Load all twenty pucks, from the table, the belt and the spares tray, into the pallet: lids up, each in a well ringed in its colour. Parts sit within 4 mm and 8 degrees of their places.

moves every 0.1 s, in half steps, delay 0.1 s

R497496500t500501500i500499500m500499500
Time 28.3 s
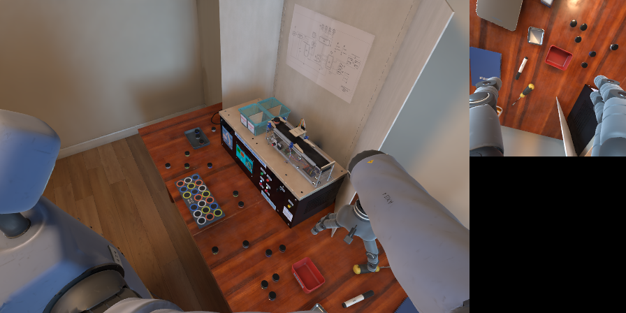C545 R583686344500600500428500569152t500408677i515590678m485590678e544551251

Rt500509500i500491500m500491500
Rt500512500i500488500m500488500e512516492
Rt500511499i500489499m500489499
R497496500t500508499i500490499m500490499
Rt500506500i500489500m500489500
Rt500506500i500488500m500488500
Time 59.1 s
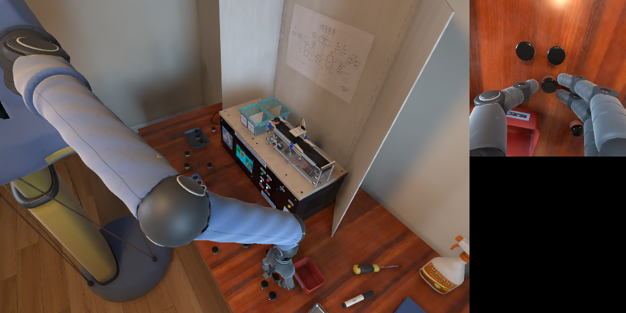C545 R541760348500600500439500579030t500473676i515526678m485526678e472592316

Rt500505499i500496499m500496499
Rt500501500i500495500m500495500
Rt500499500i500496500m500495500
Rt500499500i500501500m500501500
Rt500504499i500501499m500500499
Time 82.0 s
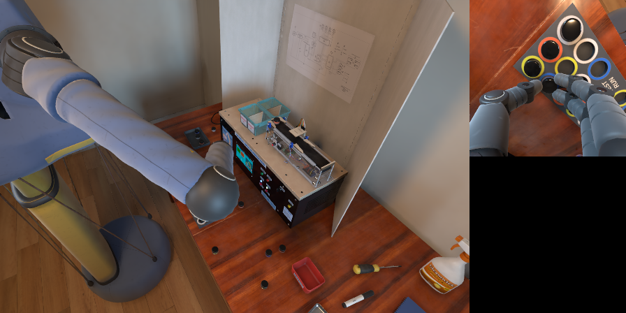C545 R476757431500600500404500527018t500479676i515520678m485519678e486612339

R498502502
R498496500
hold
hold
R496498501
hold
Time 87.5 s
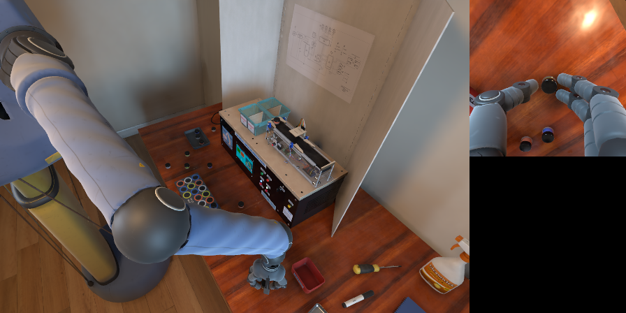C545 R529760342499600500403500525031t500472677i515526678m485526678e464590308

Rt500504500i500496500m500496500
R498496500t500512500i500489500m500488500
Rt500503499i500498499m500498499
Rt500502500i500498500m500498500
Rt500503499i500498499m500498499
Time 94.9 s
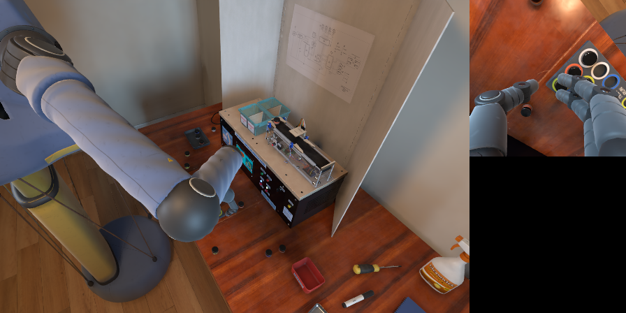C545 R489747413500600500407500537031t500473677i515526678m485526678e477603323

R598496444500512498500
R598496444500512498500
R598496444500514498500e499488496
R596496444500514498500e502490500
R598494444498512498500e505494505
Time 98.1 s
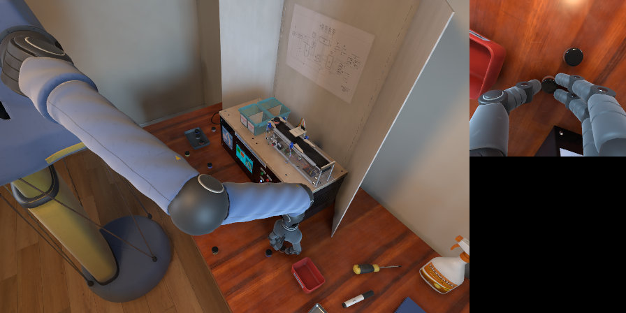C545 R551760378500600500420500560023t500477677i515522678m485522678e480606328

Ri500501500
Rt500504498i500500499m500498499
Rt500507497i500497498m500496498
Rt500508497i500494498m500495498
Rt500504499i500496499m500497499
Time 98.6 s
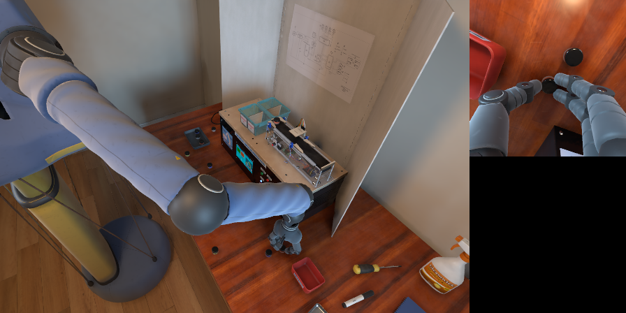C545 R551760378500600500420500560019t500479676i515520678m485521678e480606328

R496486501
R496470501
R485452510500498500500
R464436528500494500500
R442440545500490500500
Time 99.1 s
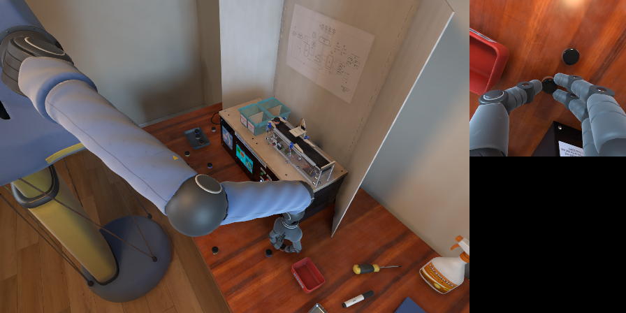C545 R550755379500600500420500560019t500479676i515520678m485521677e479603326

R422464557500488500500t500505498m500496499e495482489
R411490563500488502500t500506498i500495498
R411498567500488502500i500496498
R409500567500488502500i500495498
R411498567502488502500t500505499i500496499
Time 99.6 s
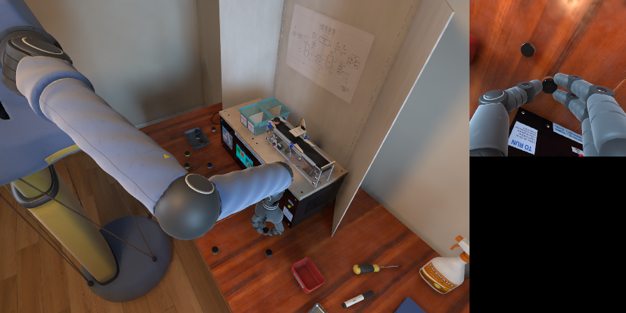C545 R531747393501600499414501552019t500479676i515520678m485521677e477599322

R409496569502488502500t500504499i500497499m500497499
R409496567500488500500
R409498567500488500500
R409498567500486502500e515518524
R409498569500488502500e519520529
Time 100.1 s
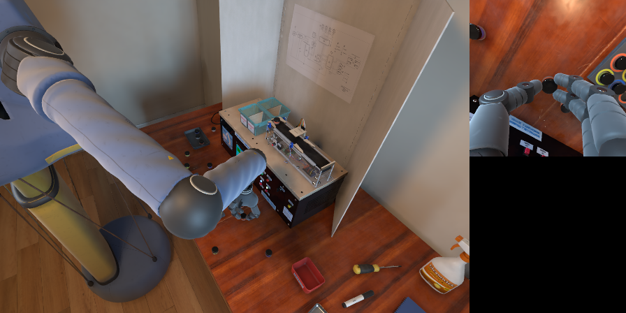C545 R508747411501600500409501542019t500479676i515520678m485521677e478602324

R411498567500488500500e518522531
R409500567500488502500
R411498565500488502500
R411500567500488502500
R413506564500488500500
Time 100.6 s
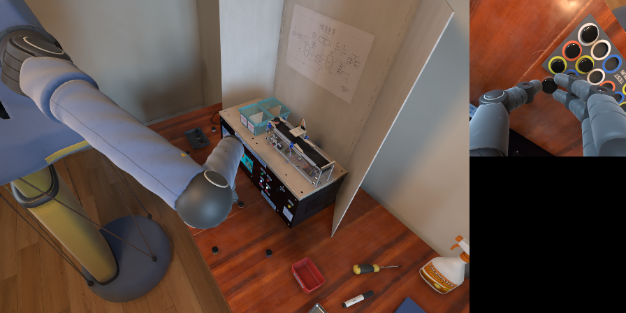C545 R485747429500600500405500531019t500479676i515520678m485521677e483609333

R429514553500492500500
R456524533
R480522514
R492510503
R496500500502498500500
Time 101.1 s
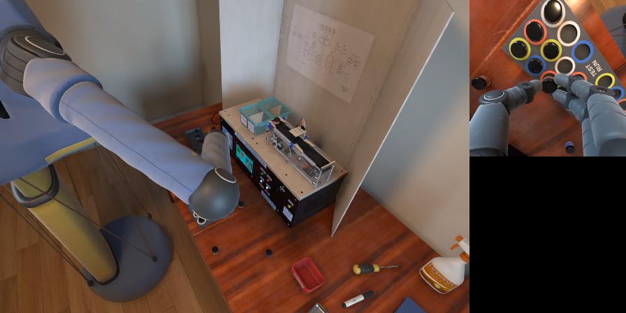C545 R470752440500600499403500526019t500479676i515520678m485521677e486619343

hold
hold
hold
hold
R500500502
R500504502
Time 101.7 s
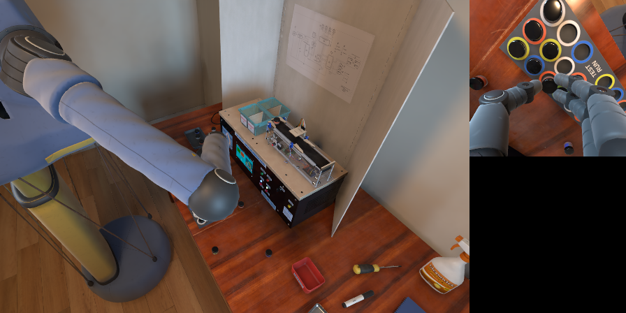C545 R470752440500600500403500525019t500479676i515520678m485521677e486619343

R498506502
R498508502
R498508500
R498508500
R496508499e502498502
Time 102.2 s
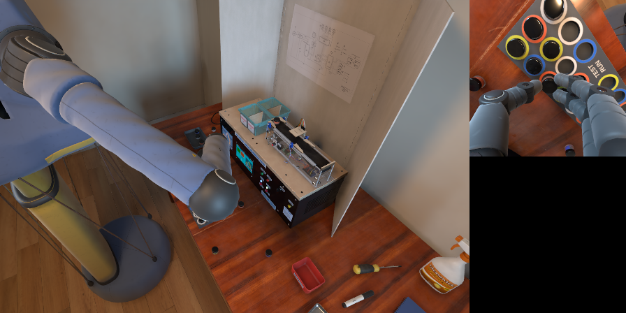C545 R471755440500600500403500525019t500479676i515520678m485521677e486620344

R496510499
R498510500
R500506500
hold
R498498500t500505499i500495499
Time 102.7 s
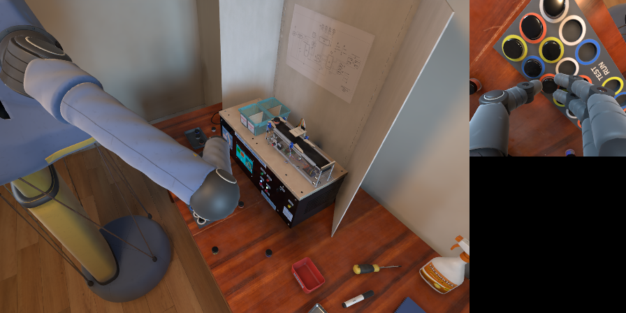C545 R471757440500600500403500525019t500479676i515520677m485521677e486620344

Rt500505498
hold
hold
hold
hold
Rt500503499i500497499m500498500
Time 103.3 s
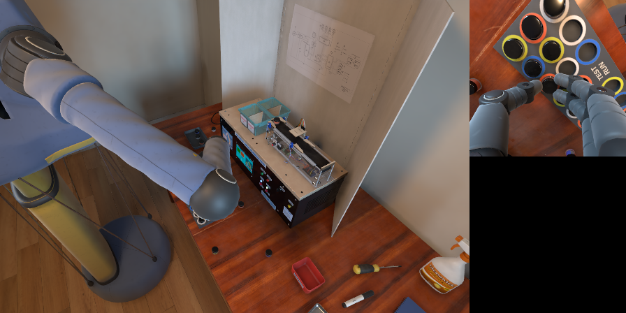C545 R471757440500600500403500525019t500479676i515520678m485521677e486620344

Rt500501500i500499500m500499500
R498496502t500499500i500501500m500501500
Rt500498500i500503500m500502500
Rt500497500i500504500m500504500
Rt500497500
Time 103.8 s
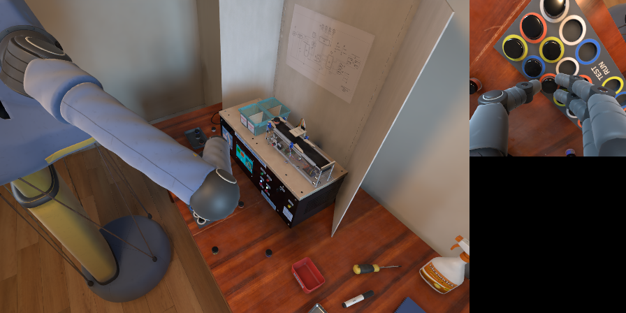C545 R471757440500600500403500525022t500477676i515522678m485523678e486620344

Rt500497500i500503500m500502500
Rt500497500m500501500
hold
Ri500501500m500501500
R496492499
R496474501
R487458510
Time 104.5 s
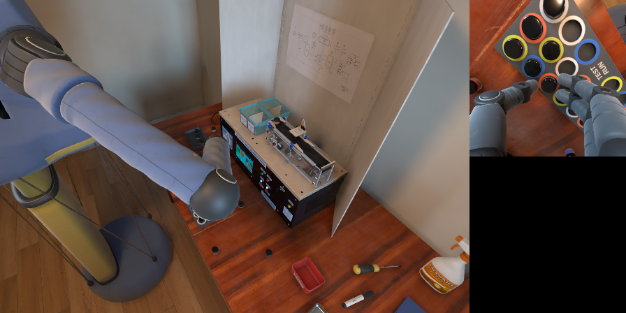C545 R470756440500600500403500525030t500473676i515526678m485526678e486620344

R463450536
R436456558
R422474573
R415490580e526548596
R413498584e527550608
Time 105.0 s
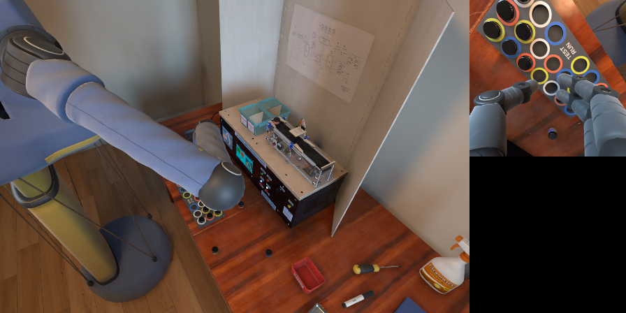C545 R458747452500600501403500525031t500473676i515526678m485526678e490623353

R411498583e533532623
R411498580e539508640
R413496582e534506647
R415496580e515524637
R411498580e500538631
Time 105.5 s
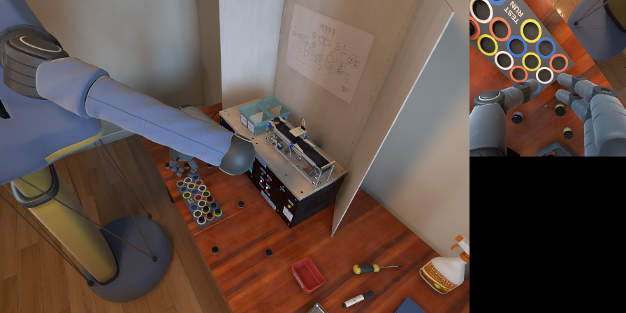C545 R436747474501600500403500525031t500473676i515526678m485526678e499631388

R411498580500502502500e490540630
R413500580e487528635
R418506576e488508644
R427514567e489488638
R450524546e491482600
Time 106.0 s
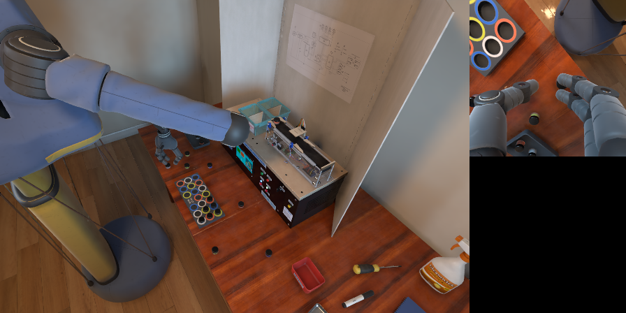C545 R414748494500600500403500526031t500473676i515526678m485526678e497638426

R475528521e497480552
R491520505
hold
hold
hold
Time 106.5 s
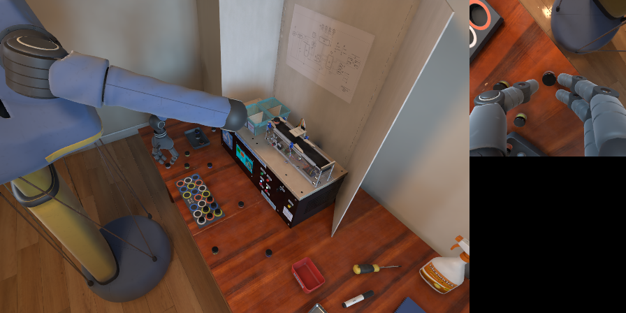C545 R409753498500600500403500526031t500473676i515526678m485526678e496636442

R496508499
R495520495
R497528496
R497526496
R498514498
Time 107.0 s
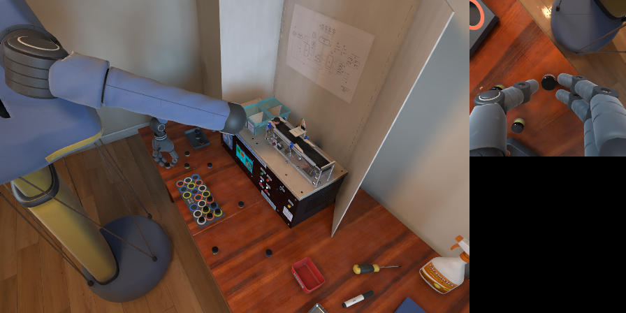C545 R409758498500600500403500526031t500473676i515526678m485526678e495638440

R498504500
R498498502
hold
Rt500503500i500496500m500496500
Rt500511500i500489500m500489500
Rt500502500i500499500m500498500
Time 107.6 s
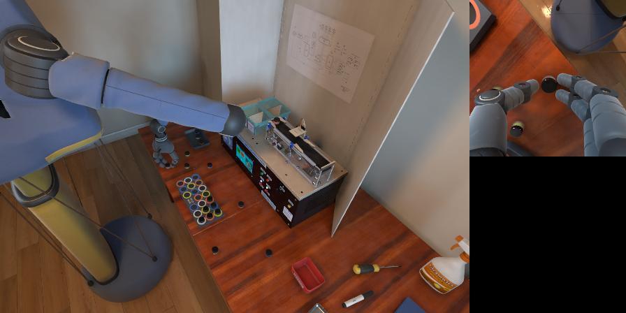C545 R409759498500600500403500526027t500475676i515524678m485524678e494639439

Rt500501500i500498500m500498500
Rt500502499i500498499m500498499
Rt500506499i500495499m500495499
Rt500508497i500494498m500493498
Ri500494498
R498496500t500507497i500494498
R498480500t500507498
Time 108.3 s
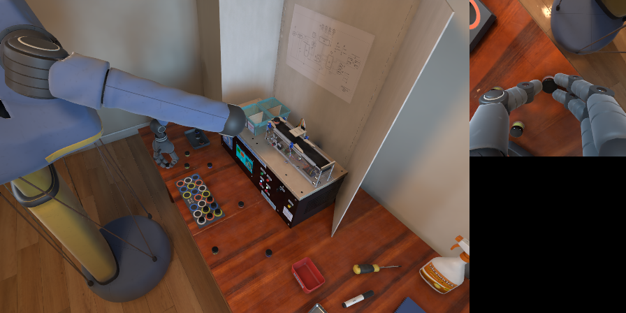C545 R409759498500600500403500526018t500479676i515520678m485520678e494639439

R501462496
R513444475e523458479
R529438449e531448447
R543456427e534454406
R551482412e528466374
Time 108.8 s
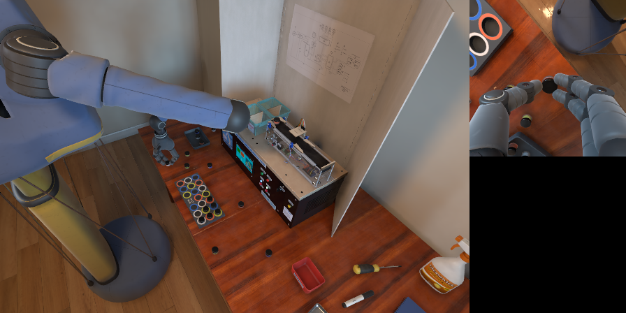C545 R412749493500600501403500526018t500479676i515520678m485520678e499632435

R556496404e520468359
R560496405
R558498409
R556498408
R556498406e487458349
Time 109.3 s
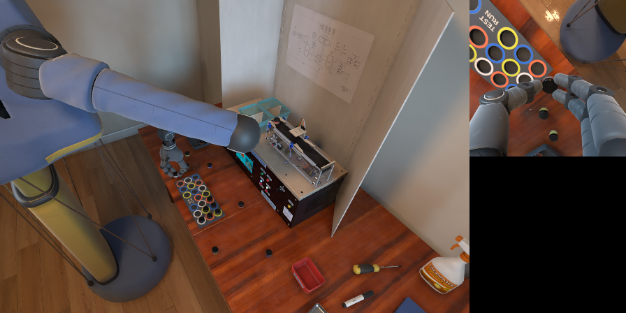C545 R428747468500600500403500526018t500479676i515520678m485520678e503623400

R556498404498502498500e483454349
R556498406e472456351
R558496407e462452352
R558498407e456450355
R556498408e451448363
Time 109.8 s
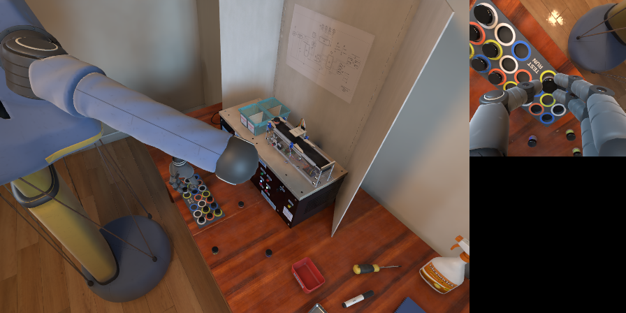C545 R443747443500600500404500527018t500479676i515520678m485520678e498612362

R556504410e447454376
R551508416e447460394
R536520442e464478433
R518524470e482494469
R505518491e493502489
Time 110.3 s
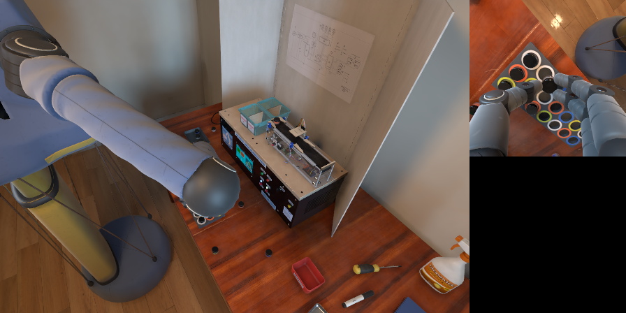C545 R457750422500600500404500527018t500479676i515520678m485520678e486602335

Re497498492
hold
hold
hold
R496498500
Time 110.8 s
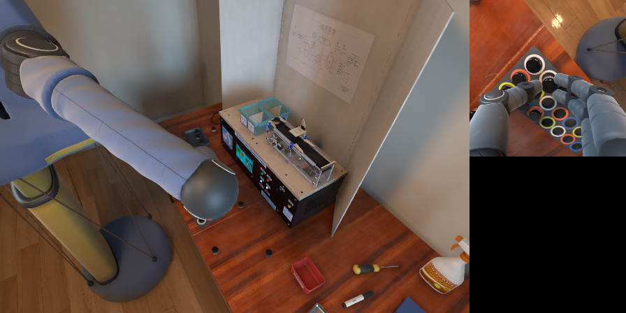C545 R458752420500600500404500527018t500479676i515520678m485520678e485603334

hold
R496498500
hold
R496498501
hold
hold
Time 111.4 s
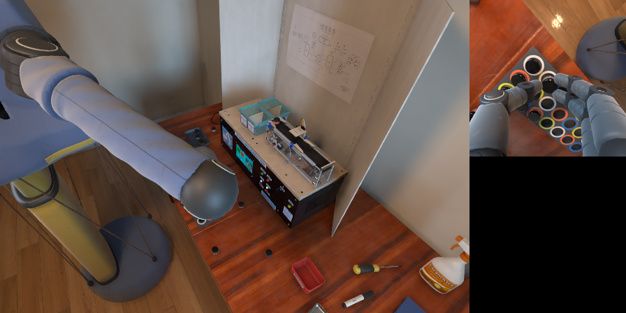C545 R457752420500600500404500527018t500479676i515520678m485520678e485603335

R498500500
R500504500
R500506500
R500508502
R498508502
R498510502
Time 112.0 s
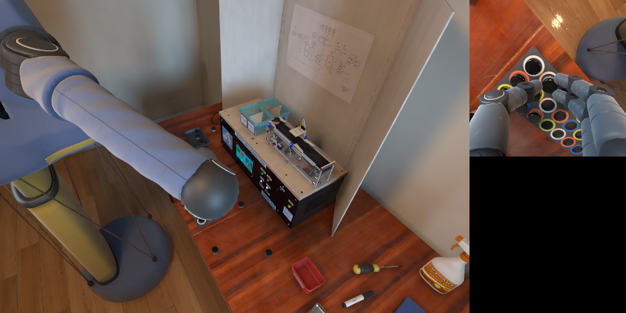C545 R458754420500600500404500527018t500479676i515520678m485520678e486604335

R498510500
R498508500
R496508499
R496506499
hold
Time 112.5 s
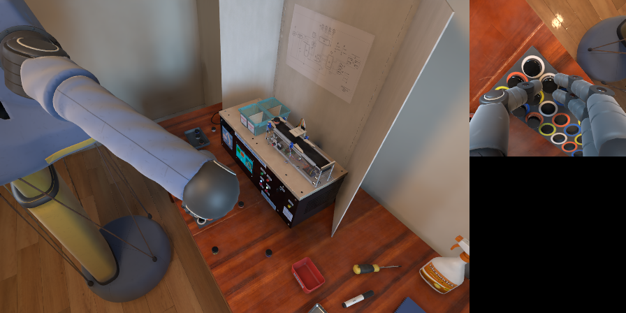C545 R458757420500600500404500527018t500479676i515520678m485520678e486605336

R498498500
hold
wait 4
Rt500504499i500497499m500497499
Rt500501500i500499500m500499500
Rt500499500i500501500m500501500
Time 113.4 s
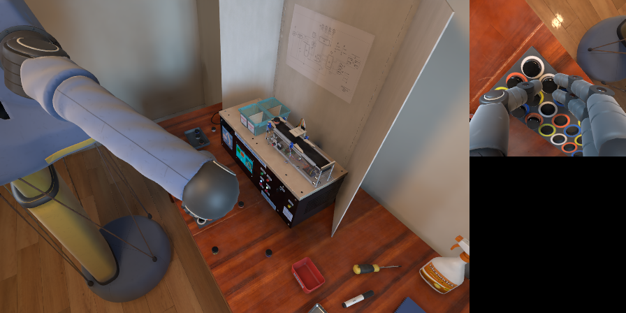C545 R458757420500600500404500527018t500479676i515519678m485520678e486605336

Rt500497500i500503500m500503500
R498498502t500496500i500504500m500504500
Rt500496500i500504500m500504500
Rm500504500
Rt500498500i500502500m500503500
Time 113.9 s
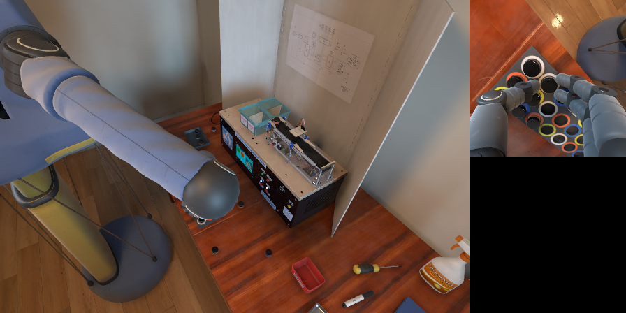C545 R458757420500600500404500527026t500475676i515523678m485523678e486605336

Ri500502500
Ri500501500m500501500
R498490500m500499500
R498476500
R503460488m500500501
R514452466m500501500
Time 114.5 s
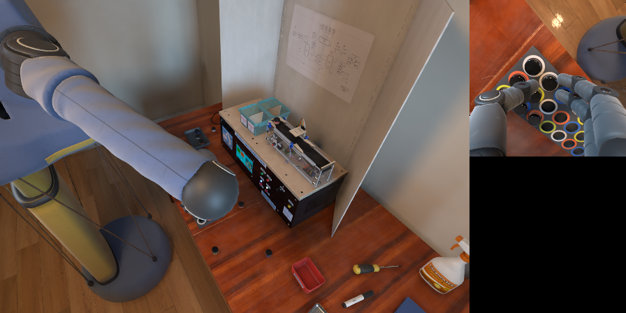C545 R458754420500600500404500527029t500473676i515525678m485525678e486604335

R528454441m500501500
R536472424
R541488414t500499500i500501500
R544496411500498500500
R546498411
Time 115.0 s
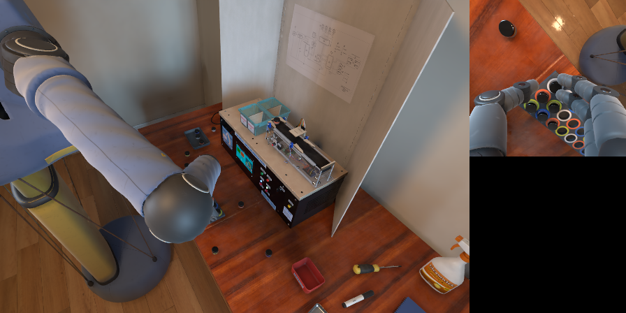C545 R467747402500600500404500527031t500473676i515526678m485526678e474594318

R546498411
R543500415
R539508418
R531518433500498500500
R517526462
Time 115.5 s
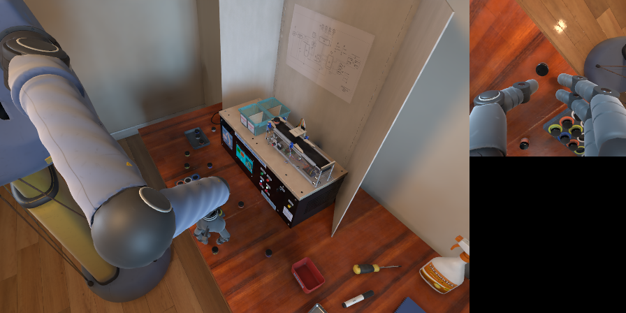C545 R479749379500600500403500526031t500472676i515526678m485526678e460586304

R506524487
hold
R498500500
hold
hold
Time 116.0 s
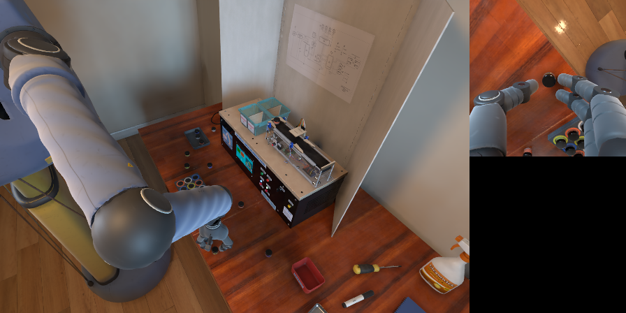C545 R480753376499600500403499525031t500472676i515526678m485526678e460586304

hold
hold
R500496502
R500496502
hold
hold
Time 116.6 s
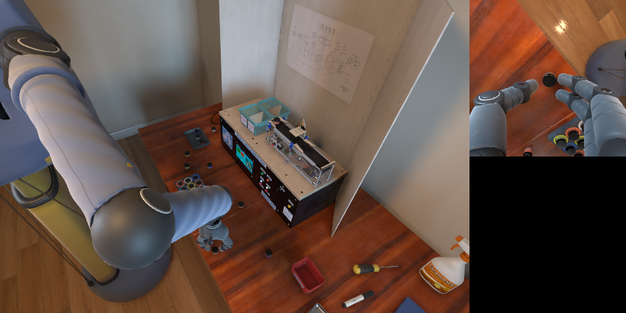C545 R480753376500600500403500525031t500472676i515526678m485526678e460586304

R498510502
R496522501
R496528501
R496526499
R498516500
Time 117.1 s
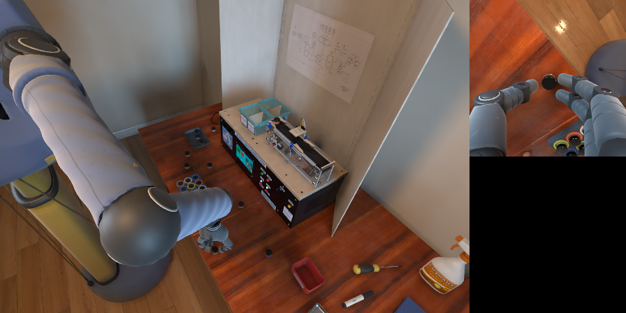C545 R480757376499600500403499525031t500472676i515526678m485526678e462588306

hold
hold
hold
Rt500504500i500497500m500496500
Rt500511500i500489500m500489500
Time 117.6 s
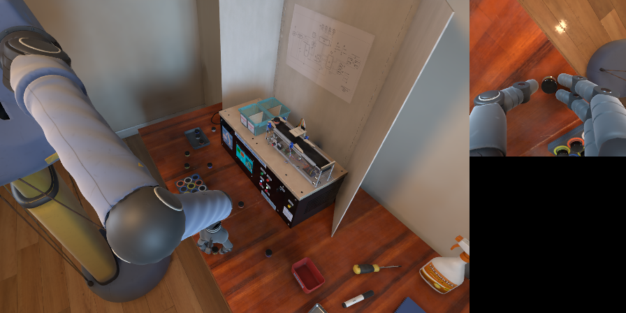C545 R480760376500600500403500525031t500472676i515526678m485526678e463589307

Rt500511500
Rt500502500i500498500m500498500
Rt500503498i500499499m500498498
Rt500505497i500498498m500496498
R498494500m500496498
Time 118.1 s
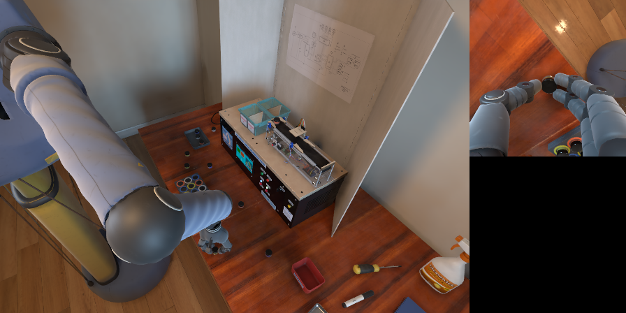C545 R480759376500600500403500525020t500478677i515521678m485520678e463589307

R498480502t500507498i500494499m500493499
R495464505i500494499m500493498
R491446525
R486438551t500507498
R482454578t500508497
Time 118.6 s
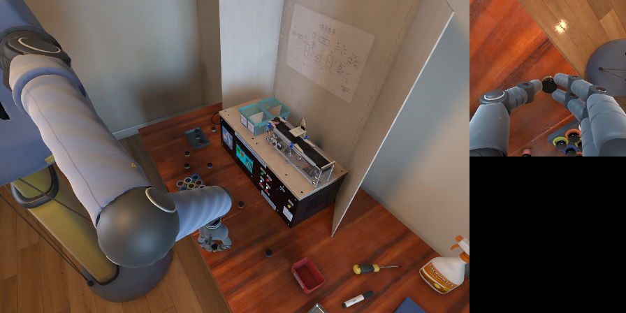C545 R480753378500600500403500525018t500479676i515520678m485519678e461587305

R480478596500502500500e550524549
R478494606
R476494614
R474496614
R475498604
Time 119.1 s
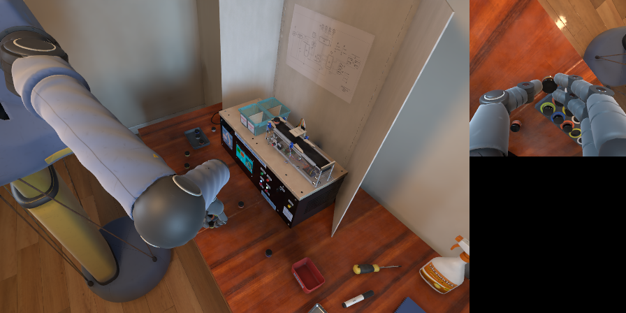C545 R475747402500600500403500526018t500479676i515520678m485519678e473592317

R473498603
R473496603e561530594
R475496604e558528598
R477498606
R475506600500502502500
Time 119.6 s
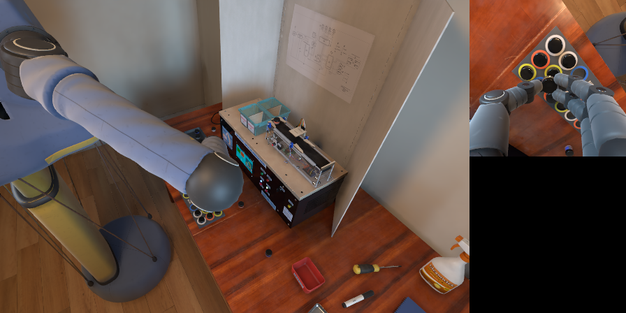C545 R469747430500600500403500526018t500479676i515520678m485519678e489601340

R478512592
R484520561
R490524531
R497516510
hold
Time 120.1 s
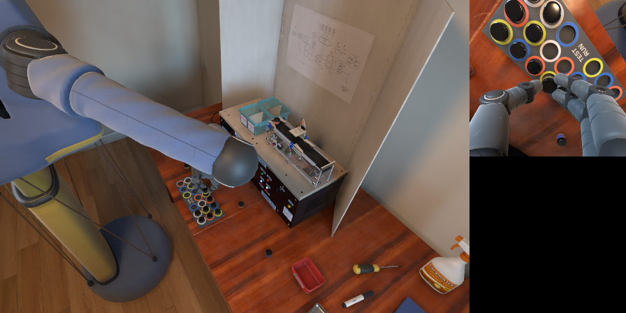C545 R465752449499600500404499527018t500479676i515520678m485519678e498610360

hold
hold
hold
R496502499
R496506499
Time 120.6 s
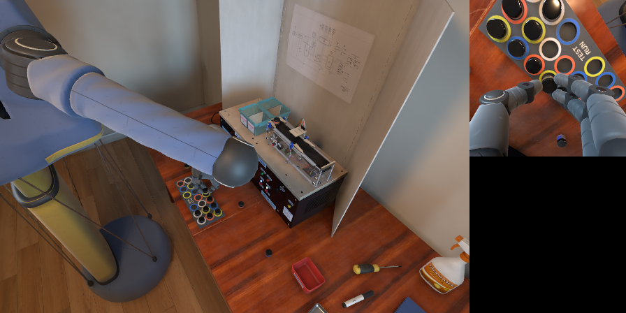C545 R465752449499600500404499527018t500479676i515520678m485519678e498610361

R498508500
R498508500
R498508502t500507498i500494498
R498508502
R498508502
